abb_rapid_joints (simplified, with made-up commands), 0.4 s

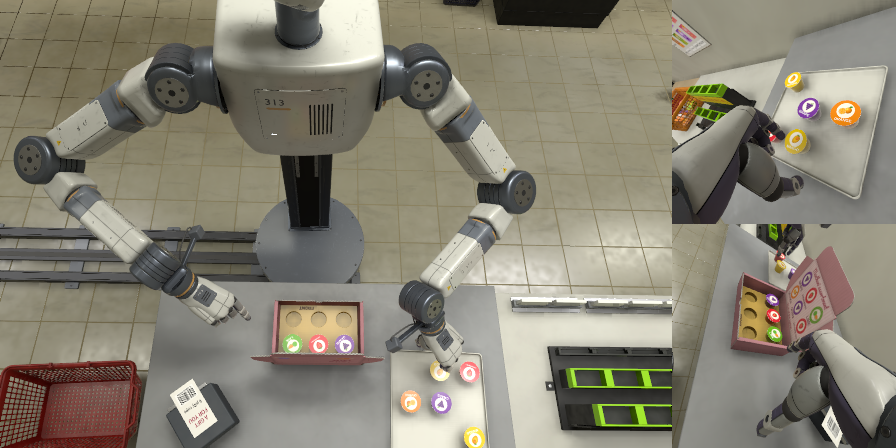R joints 22 62 -45 122 67 -51 -15, 410 -193 963, 0 0 -100, 50 87 0, 72, tips 15 -12 123, 15 106 124, 6 44 75, -10 40 66, -21 39 60. L joints 30 44 -52 103 13 -87 90, 534 291 904, 1 -1 -100, -73 -68 0, 37, tips 15 -11 124, 15 -83 125, 6 -43 74, -10 -40 66, -21 -39 60. Torso joints 835. Base. Camera 635 17 1987, -38 5 -92, 4 100 4
T_ROB_R: MoveAbsJ [22.0,62.3,-45.2,122.0,66.6,-51.4,-15.0], v10, fine, tool0;
T_ROB_R: g_MoveTo 72.0;
T_ROB_R: Set_thumb [15.1,-12.3,123.0];
T_ROB_R: Set_index [15.4,105.5,123.8];
T_ROB_R: Set_middle [5.9,43.9,74.7];
T_ROB_R: Set_ring [-10.1,40.1,66.1];
T_ROB_R: Set_little [-21.4,39.4,59.6];
T_ROB_L: MoveAbsJ [30.3,43.9,-52.4,102.6,13.1,-86.8,89.9], v10, fine, tool0;
T_ROB_L: g_MoveTo 37.0;
T_ROB_L: Set_thumb [15.0,-10.9,123.8];
T_ROB_L: Set_index [14.8,-82.6,125.1];
T_ROB_L: Set_middle [6.2,-43.3,74.1];
T_ROB_L: Set_ring [-9.8,-39.9,65.8];
T_ROB_L: Set_little [-21.4,-38.7,59.5];
Set_torso [834.8];
Set_base [0.0,0.0,0.0];

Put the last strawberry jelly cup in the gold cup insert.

T_ROB_R: MoveAbsJ [21.9,62.3,-45.2,121.9,66.6,-51.4,-15.0], v10, fine, tool0;
T_ROB_R: g_MoveTo 71.5;
T_ROB_R: Set_thumb [14.9,-12.0,123.1];
T_ROB_R: Set_index [15.7,105.6,124.2];
T_ROB_R: Set_middle [5.8,43.0,75.2];
T_ROB_R: Set_ring [-10.1,40.1,66.6];
T_ROB_R: Set_little [-21.1,39.5,59.7];
T_ROB_L: MoveAbsJ [30.6,48.1,-49.1,87.8,17.6,-71.3,81.7], v300, fine, tool0;
T_ROB_L: g_MoveTo 36.8;
T_ROB_L: Set_thumb [14.9,-10.3,123.8];
T_ROB_L: Set_index [14.8,-83.0,125.1];
T_ROB_L: Set_middle [6.2,-43.3,74.2];
T_ROB_L: Set_ring [-9.8,-39.9,65.9];
T_ROB_L: Set_little [-20.7,-39.1,59.8];
